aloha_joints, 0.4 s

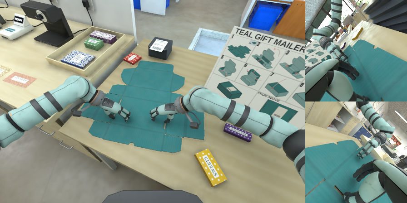R joints 49 43 -53 102 93 -57 -13, 446 -33 18, 3 17 -99, 16 97 17, 38, tips 14 17 104, 17 68 105, 4 68 105. L joints 47 51 -46 92 126 -77 -47, 454 141 18, -2 -16 -99, 17 97 -16, 48, tips 10 -7 104, 18 -68 105, 4 -68 105. Torso joints 229. Base. Head 0 45. Camera 146 1 545, 60 0 -80, 0 -100 0
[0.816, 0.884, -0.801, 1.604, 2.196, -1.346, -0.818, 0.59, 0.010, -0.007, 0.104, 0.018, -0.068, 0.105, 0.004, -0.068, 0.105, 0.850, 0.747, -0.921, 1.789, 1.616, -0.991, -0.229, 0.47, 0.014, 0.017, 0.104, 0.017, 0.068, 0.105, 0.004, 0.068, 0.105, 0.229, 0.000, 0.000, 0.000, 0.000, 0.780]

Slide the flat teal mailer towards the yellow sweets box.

[0.761, 0.875, -0.830, 1.780, 1.972, -1.147, -0.614, 0.35, 0.016, -0.016, 0.104, 0.018, -0.068, 0.105, 0.004, -0.068, 0.105, 0.816, 0.823, -0.884, 1.760, 1.853, -1.055, -0.500, 0.67, 0.013, 0.001, 0.105, 0.017, 0.067, 0.105, 0.004, 0.068, 0.105, 0.228, 0.000, 0.000, 0.000, 0.001, 0.780]
